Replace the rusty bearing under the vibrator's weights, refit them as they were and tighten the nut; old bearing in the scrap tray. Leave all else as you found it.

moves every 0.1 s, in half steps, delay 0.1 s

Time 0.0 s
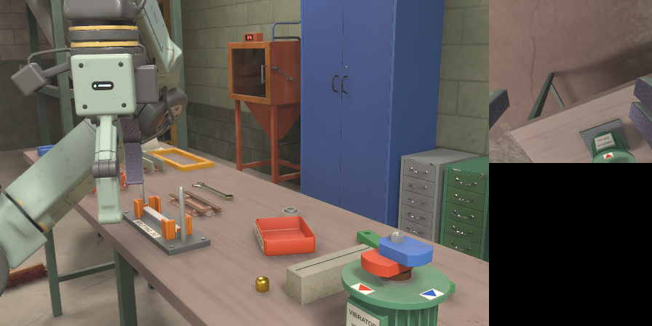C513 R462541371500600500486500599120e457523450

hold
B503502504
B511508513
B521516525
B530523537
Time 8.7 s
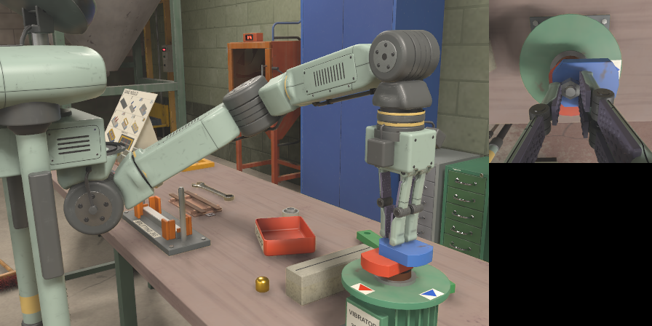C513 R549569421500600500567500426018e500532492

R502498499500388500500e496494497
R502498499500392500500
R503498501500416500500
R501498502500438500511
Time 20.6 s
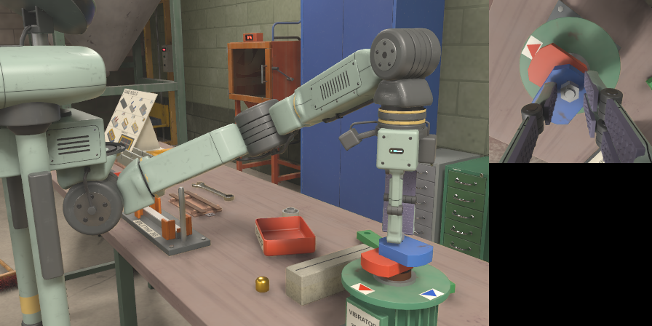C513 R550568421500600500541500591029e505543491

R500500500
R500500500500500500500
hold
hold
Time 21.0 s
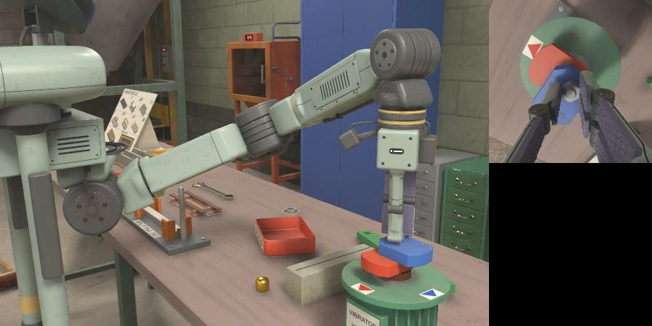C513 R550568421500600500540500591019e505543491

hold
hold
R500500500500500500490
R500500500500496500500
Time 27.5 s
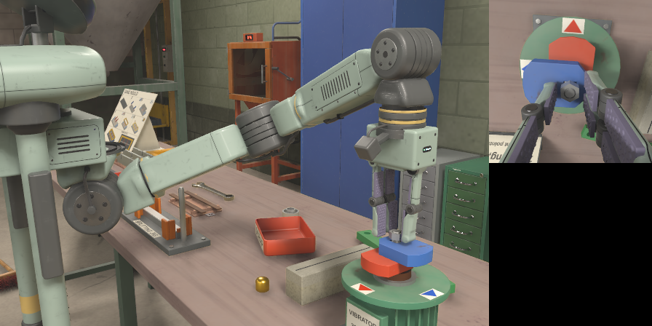C513 R550568421500600500442500581025e505543491

hold
hold
hold
hold
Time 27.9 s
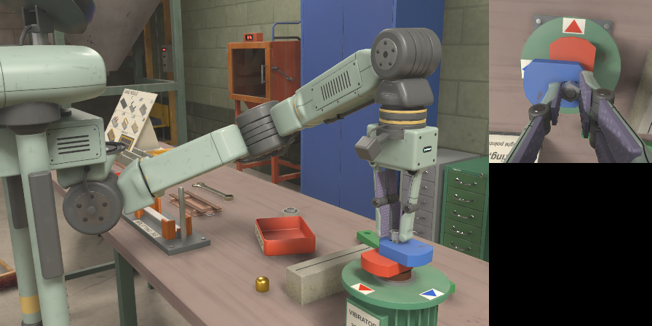C513 R550568421500600500441500581018e505543491

hold
R500500500500496500500
R500500500500476500500
R500500500500454500500
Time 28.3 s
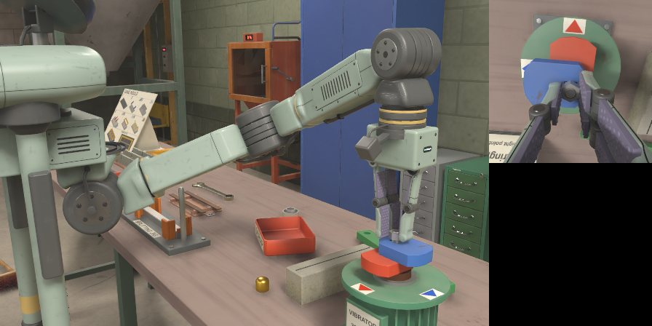C513 R550568421500600500435500576018e505543491

R500500500500426500500
R500500500500404500500
R500500500500396500500
R500500500500396500500
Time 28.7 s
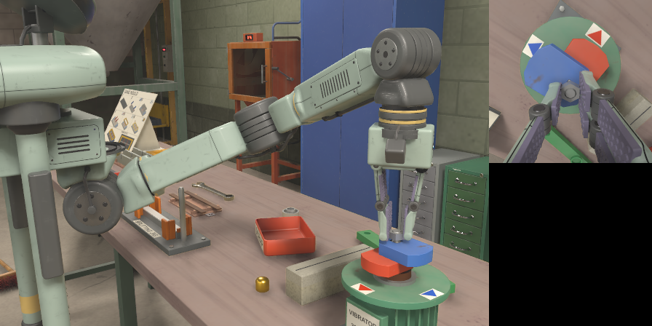C513 R550568421500600500402500520018e504541491

R500500500500396500500
R500500500500396500500
R500500500500394500500
R500500500500392500500
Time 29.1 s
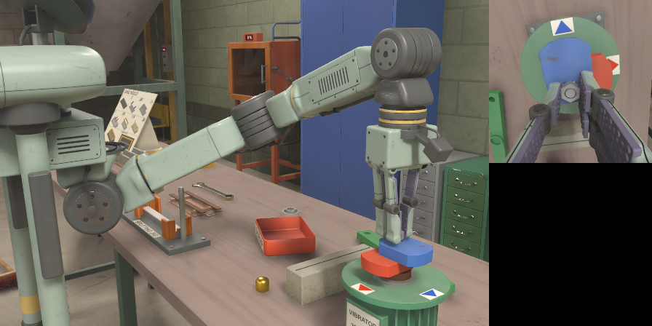C513 R550568421500600500418500443018e503538492

R500500500500394500500
R500500500500396500500
R500500500500396500500
R500500500500396500500
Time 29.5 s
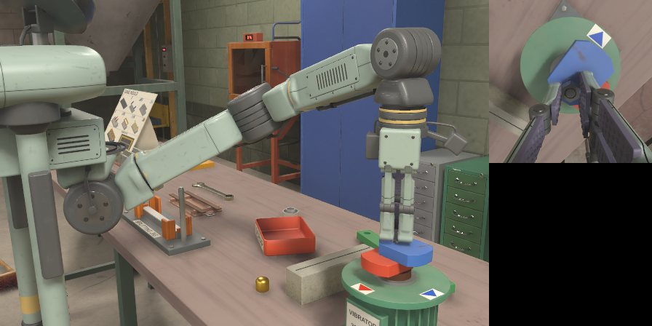C513 R550568421500600500484500401018e501534492

R500500500500396500500
R500500500500394500500
R500500500500394500500e496492500
R500500500500398500500e503506501
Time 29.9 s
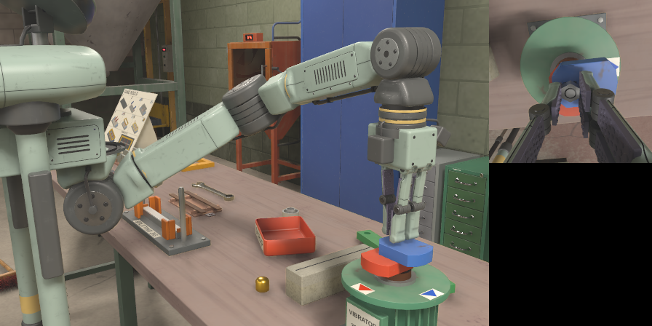C513 R550568421500600500560500420018e499531492

R500500500500416500500
R500500500500440500500
R500496500500468500500
R500494500
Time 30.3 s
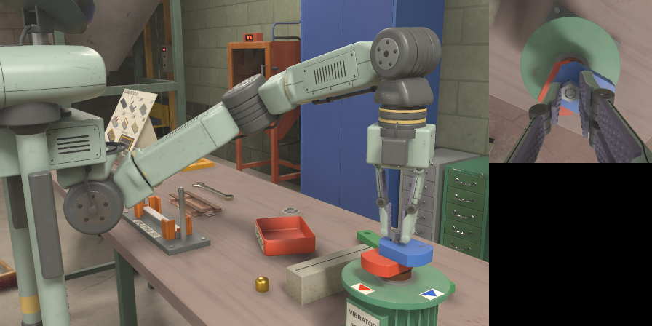C513 R550568421500600500590500456018e499531492

hold
R500498500500500500500
hold
hold
R500490500
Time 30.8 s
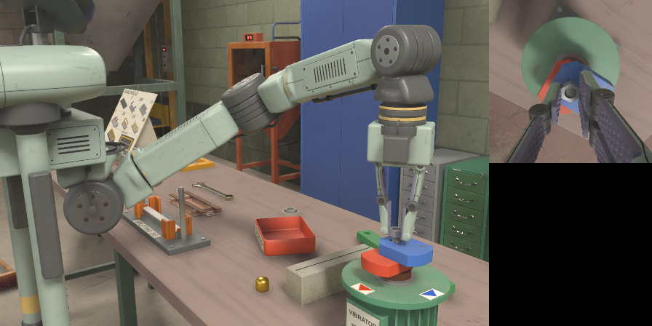C513 R550567421500600500590500456018e499530492

R498480501
R496476505500502500500
R491476514500504500500
R480482531500510500500
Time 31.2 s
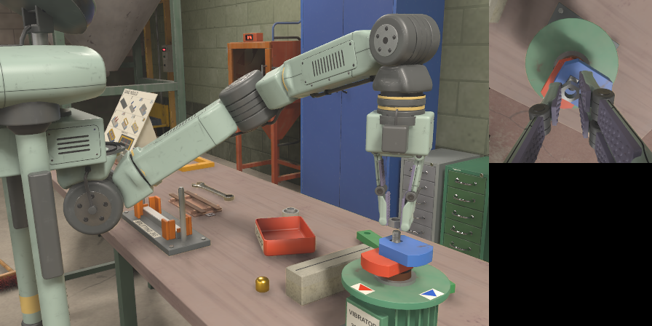C513 R549562422500600500589500455018e498528492

R465490550500514500500e495506564
R453496570500520500500e496520586
R447500583501522502500e484514597
R442500587501524502500e472508596
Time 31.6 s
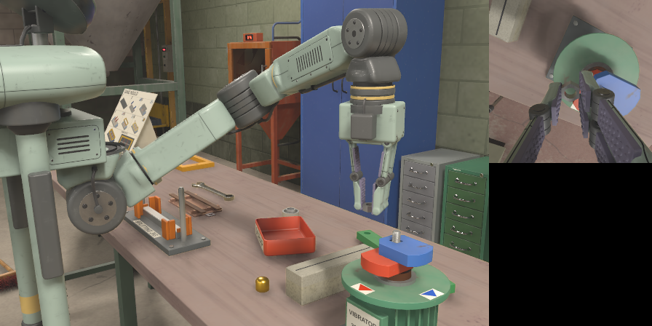C513 R539561437501600500582499443018e495530510

R440500587501524502500
R441500586500524504500
R442500587500524504500
R441500588501526502500
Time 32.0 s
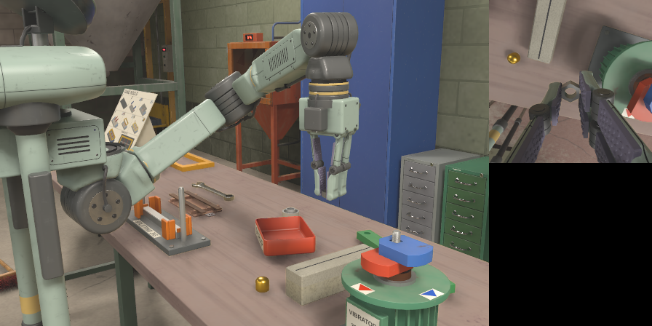C513 R526561456501600499570499429018e486532531

R440502587501526502500e447514578
R440504587501524502500e446520577
R441508586501524502500e444528573
R444520586502524504500e434526571
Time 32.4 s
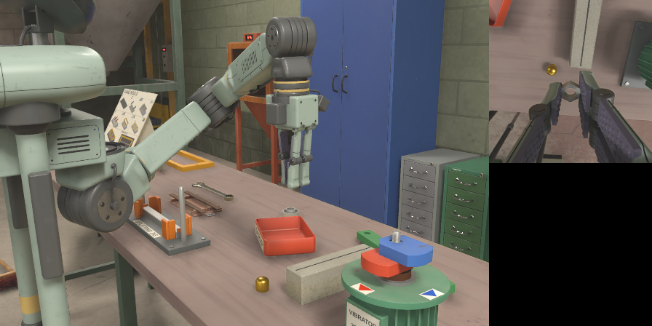C513 R513562474501600499556499417018e474537548

R446536581502524504500e417516569
R453554570501524502500e413514562
R459572560501526502500e423528555
R469584544501524502500e437530543
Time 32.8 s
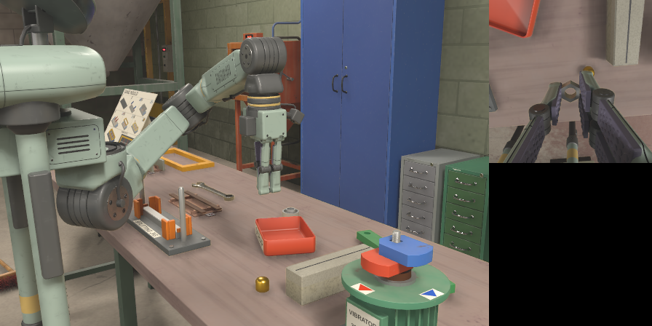C513 R503573490500600500539500408018e456542562

R478594532500524500500e448532534
R486596521500524500500e471544527
R491602514500524500500
R497600506500522500500
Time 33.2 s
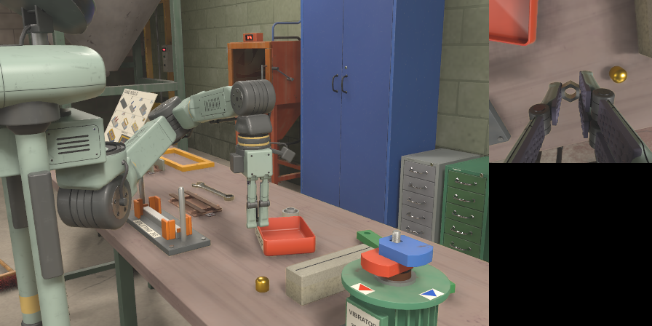C513 R499595496500600500522500402018e449552568

R500592500500516500500
R500576500500510500500
R500556500
R500536500
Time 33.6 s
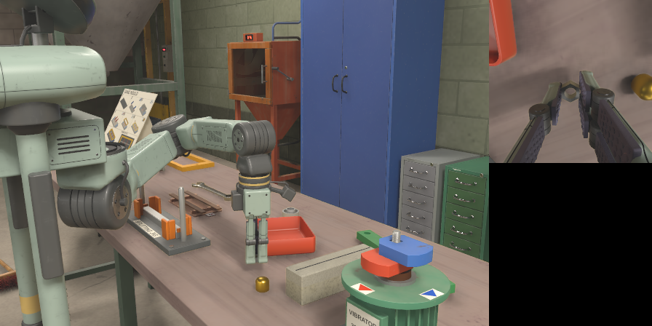C513 R499612496500600500513500401018e449561570

R500520500499500498516
R500508500
hold
R500500500
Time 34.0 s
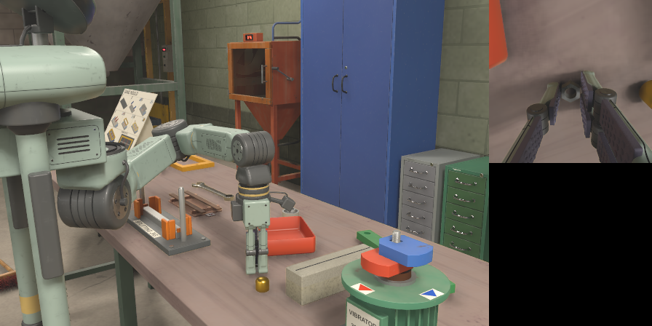C513 R499615496500600500513500401028e449562571

hold
hold
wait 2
R500488500
R500472500501500502538
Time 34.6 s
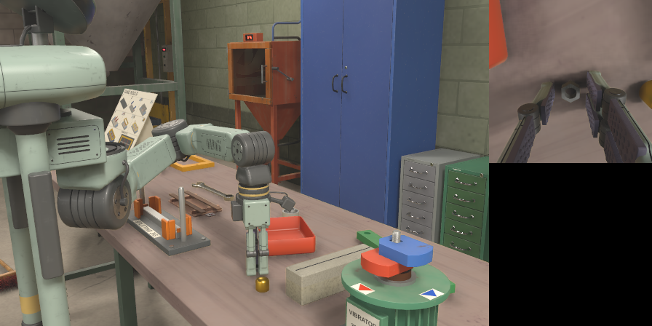C513 R499615496500600500513500401034e449562571

R500446500501502502500e506480494
R500422500500506500500e501466493
R502406499500516500500e490428485
R503398496500524500500e492426481
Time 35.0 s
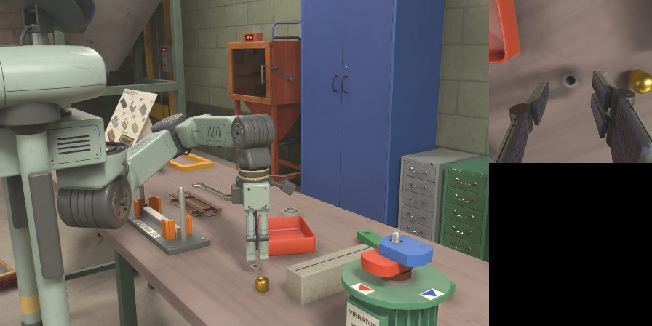C513 R499601496500600500510500400054e448552569

R507394487500528500500e511446478
R512400480500528500500e530460475
R522404468500528500500
R531410456501528502500
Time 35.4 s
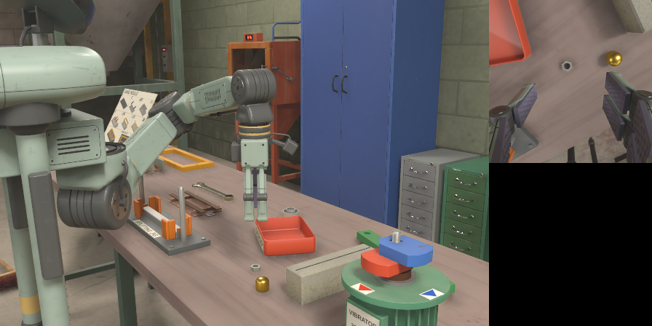C513 R501578493501600500489500401072e454542563

R541426442501528502500
R548442429500528500500
R556462418500528500500
R559478414500528500500
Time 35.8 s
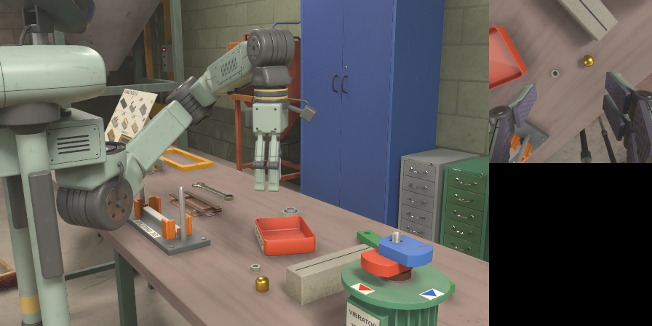C513 R511563479500600500468500405072e469533549

R560492413499528498500
R560498413499528498500e574500422
R563502410499530498500
R561504411499528498500
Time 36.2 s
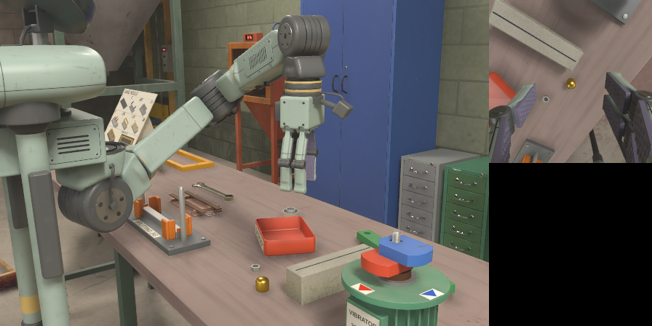C513 R523561460499600500448499414072e485532532

R562502408501528497500
R562502408501528497500
R563504410499528498500
R561504411499528498500
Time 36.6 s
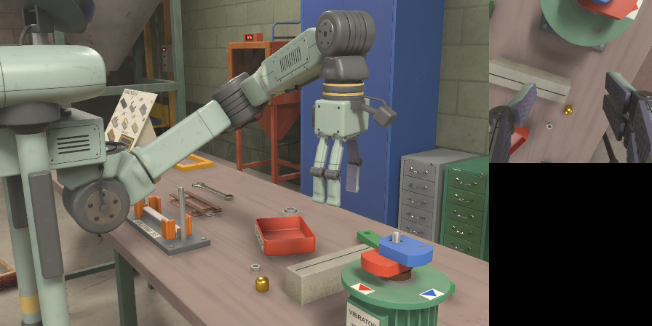C513 R537561440499600501431500427072e496532510

R561504411499528498500
R556504418499526498500
R547512434498522496500
R531524456500516496500
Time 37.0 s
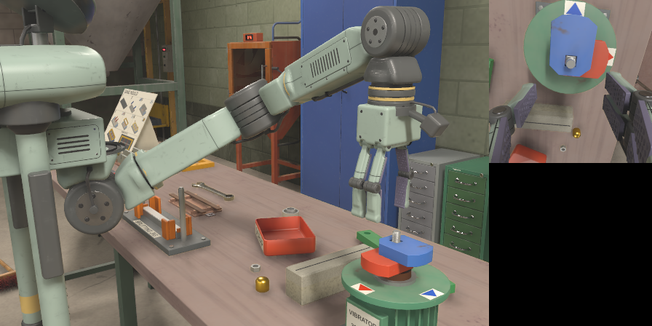C513 R549561422499600500418499443072e501534488

R516542480
R506554494
R503548501
R501532502
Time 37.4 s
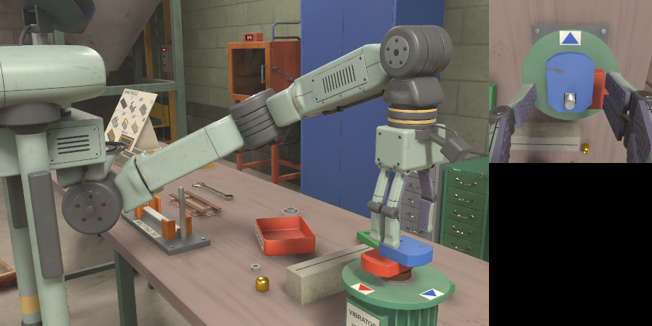C513 R552570418500600500415500447072e503539488

R500516500
hold
hold
R500498500500500500460
R500498500500500500460
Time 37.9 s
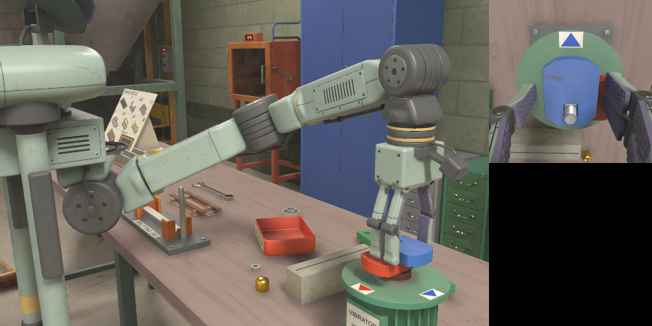C513 R552573418500600500415500447072e504540489

R500500500500500500460
R500500500500500500460
R500500500500500500460
R500500500500500500460
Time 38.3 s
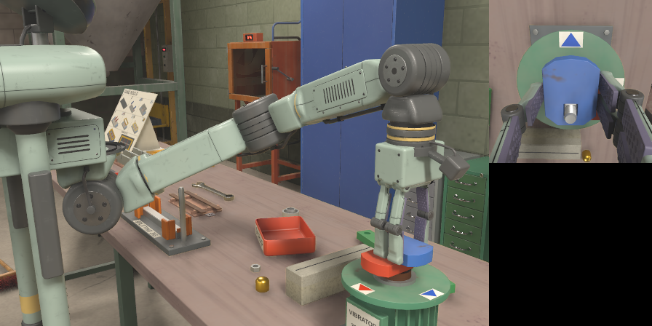C513 R552573418500600500415500447053e504540489

R500500500500500500490
R500500500500500500490
R500500500500500500490
hold
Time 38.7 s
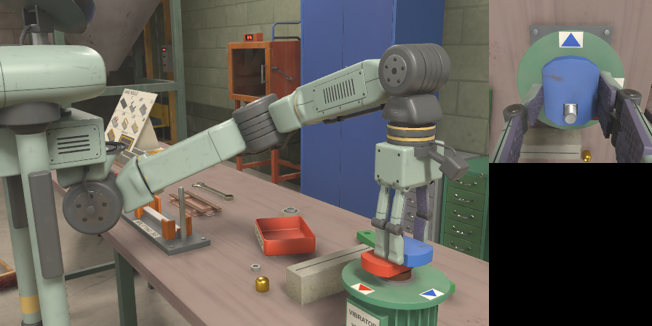C513 R552573418500600500415500447053e504540489

hold
hold
R500490500
R500476500
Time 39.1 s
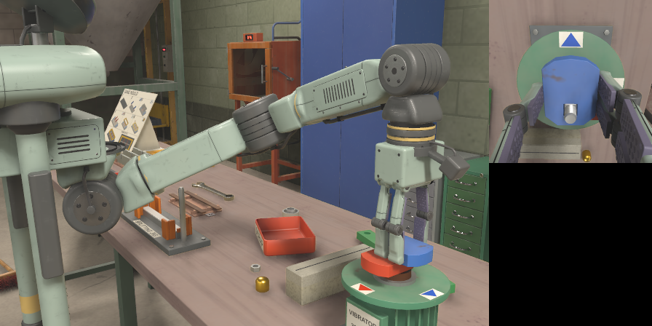C513 R552573418500600500415500447053e504539489

R500460500
R498450501
R496450509
R493458522
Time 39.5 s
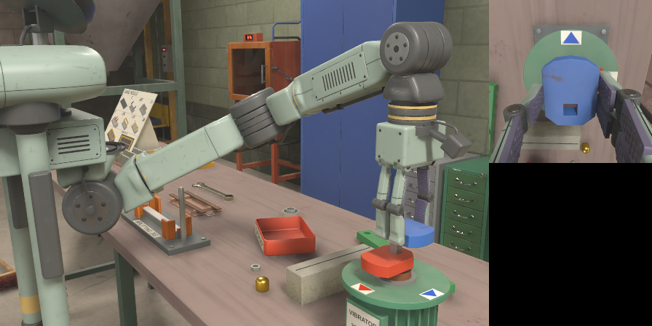C513 R552564418500600500415500447053e502535486

R485474549
R477488576
R472496592
R469498600
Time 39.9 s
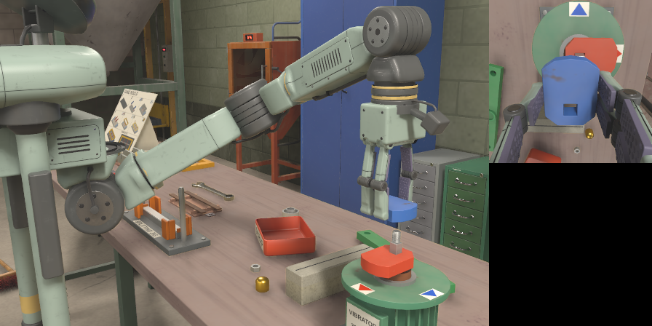C513 R547561433501600500415501447053e499533502

R469498603e476510599
R468498601
R467498604
R467498604
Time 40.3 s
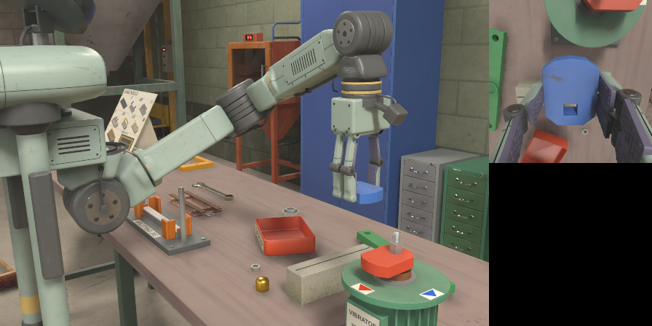C513 R541561455501600500415501447053e492535524

R469498603
R469502600
R469514600
R469530596e436510575
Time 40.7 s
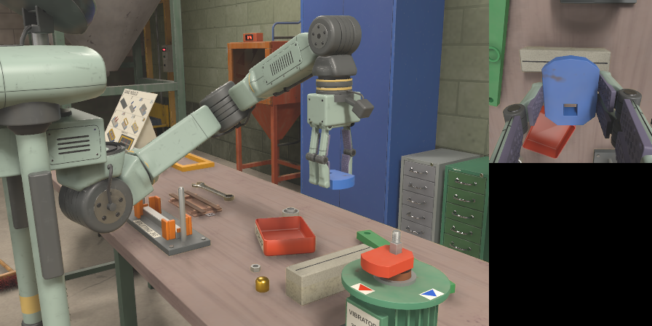C513 R534562477501600500415501447053e482539541

R474552584e436516571
R479568570e451534560
R483586554e454530549
R488594538e457520539
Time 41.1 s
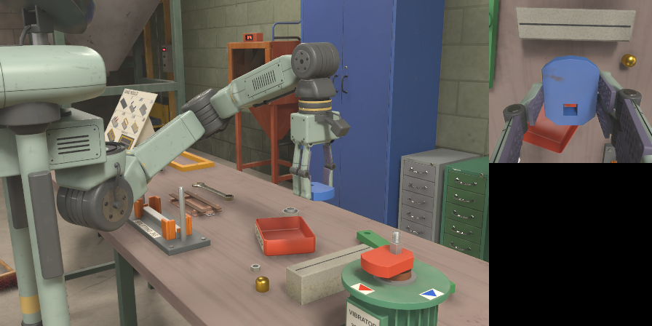C513 R529577493501600500415500447053e469544555

R492596523e475530529
R496600514e488542524
R498598505
R498594501
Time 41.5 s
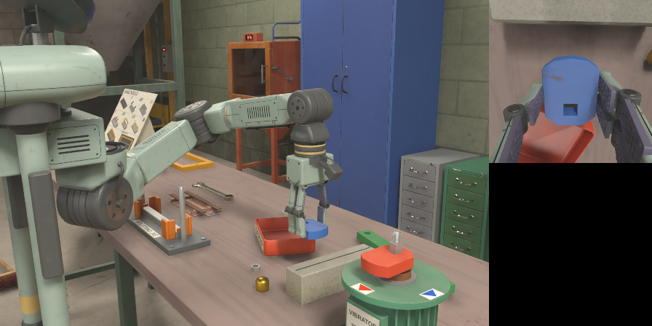C513 R528600496500600500415500447053e466552561

R500572500
R500554500
R500534500
R498520501500500500518
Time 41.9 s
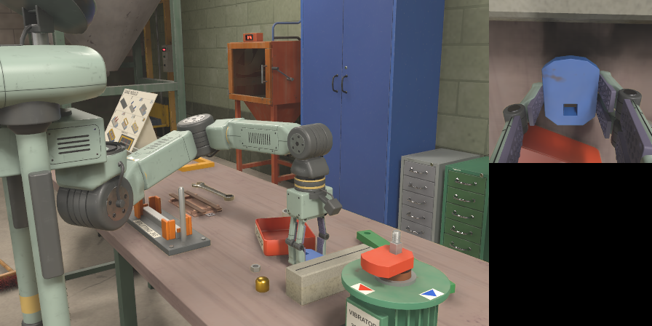C513 R528614496500600500415500447053e466559562

R498510501
hold
hold
hold
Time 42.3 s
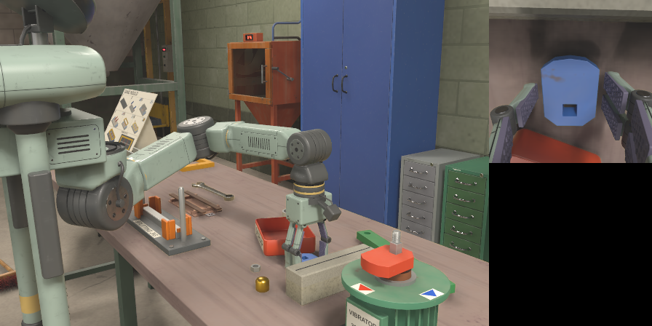C513 R528615497500600500415500447071e466559562

hold
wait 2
R500486500
R500468500
R500442500500496500500
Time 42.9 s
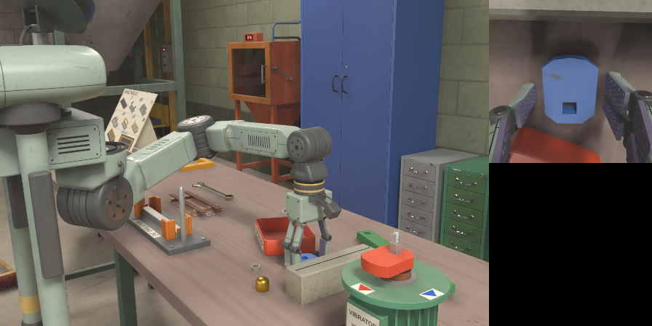C513 R528612497500600500415500447072e466558562

R500420500500492500500
R501404497500482500500
R502394495501470502500
R502396487501462502500
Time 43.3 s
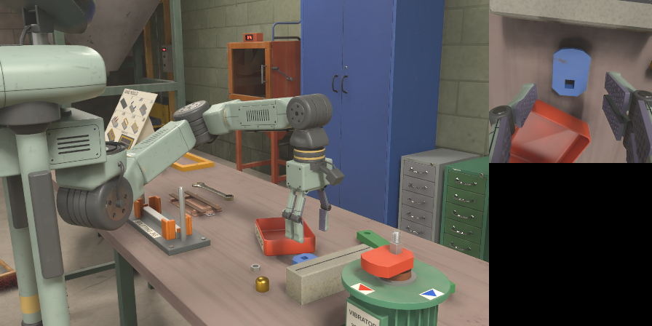C513 R528591496500600500424500435071e465546559

R507394478500458500500
R510400463500456500500
R513412448500454500500e524442447
R518426427500450500500e547464439
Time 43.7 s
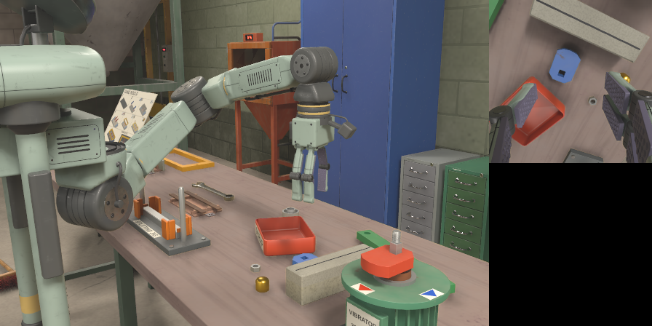C513 R530569488500600500449500414071e468532550

R521444412500448500500e557474433
R524470401500448500500e563488430
R526488396500446500500e562492424
R527498393500446500500e562502421
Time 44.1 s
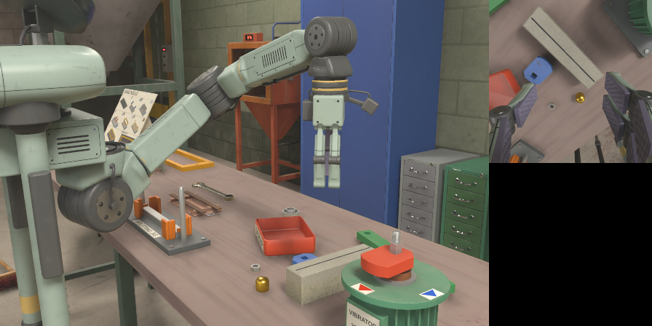C513 R535561467500600500487500401071e481528534

R525498394500448500500e558502417
R525500394499452498500e557512415
R526502396499454498500e546508412
R525504394499456498500e534496407
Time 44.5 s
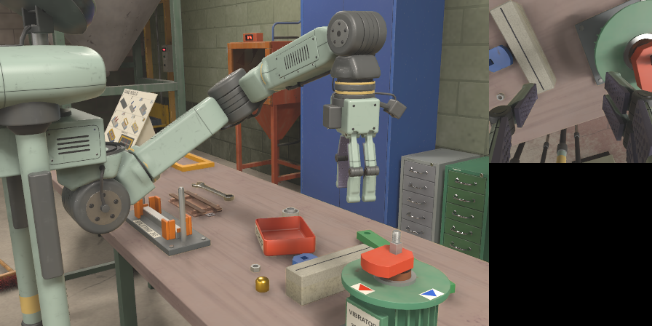C513 R540561444499600500525500403071e493530514

R526502396499458498500
R523502404499466498500
R521508416499472498500
R516524444499482498500
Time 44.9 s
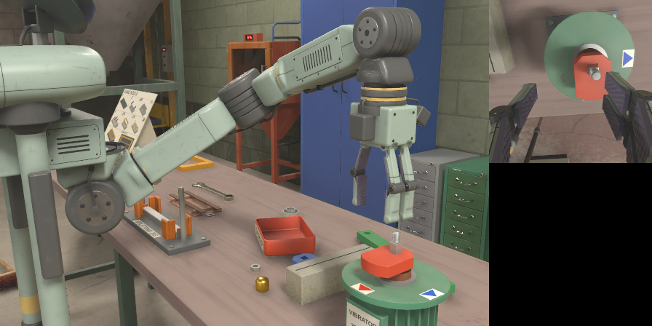C513 R545561423499600500550501413071e498529494

R508540473499492498500
R505558493
R502568499
R501556502
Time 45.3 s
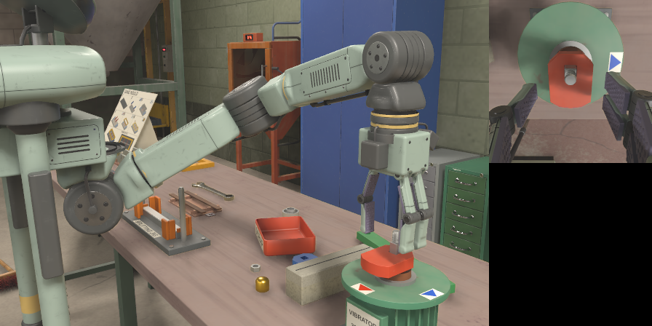C513 R546573419500600500553500415072e500533494

R500534500500500500460
R500514500500498500460
R500506500500500500460
R501500502500500500460
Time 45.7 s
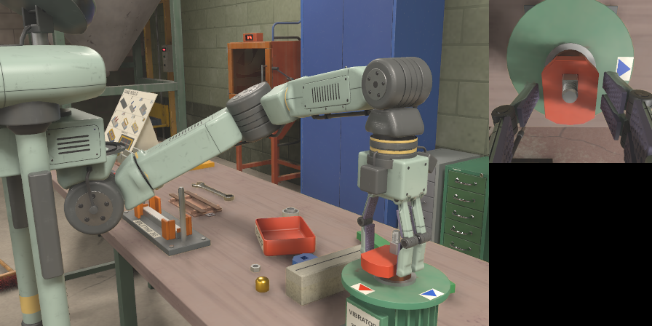C513 R546578419500600500553500415061e501535495

R501500502500500500460
R500500500500500500460
R500500500500500500490
R500500500500500500490
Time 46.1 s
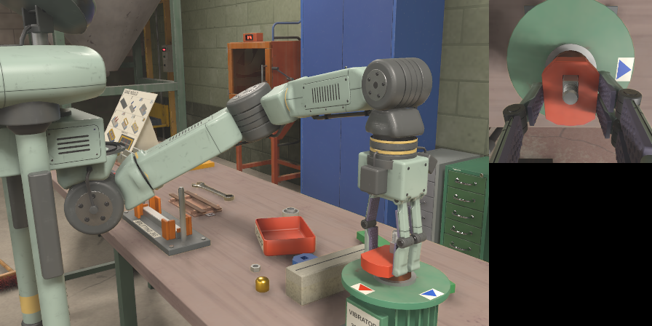C513 R546578419500600500553500415054e501535495

R500500500500500500490
hold
hold
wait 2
R500488500
